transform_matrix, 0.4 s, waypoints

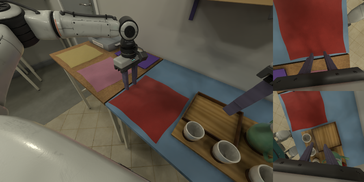R 400 -154 951, 7 7 -99, 74 -68 0, 45. L 483 217 815, -1 0 -100, -95 32 1, 44. Base. Camera 143 32 1187, 62 27 -74, 41 -91 0
right matrix: 0.672 0.737 0.070 0.400 0.734 -0.676 0.072 -0.154 0.100 0.003 -0.995 0.951; gripper: 0.045
left matrix: -0.323 -0.946 -0.007 0.483 -0.946 0.323 0.002 0.217 0.000 0.007 -1.000 0.815; gripper: 0.044
base: 0.000 0.000 0.000

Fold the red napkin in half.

right matrix: 0.373 0.928 0.006 0.403 0.928 -0.373 0.014 -0.037 0.015 0.000 -1.000 0.853; gripper: 0.044
left matrix: -0.322 -0.947 -0.003 0.483 -0.947 0.322 0.001 0.217 0.000 0.004 -1.000 0.815
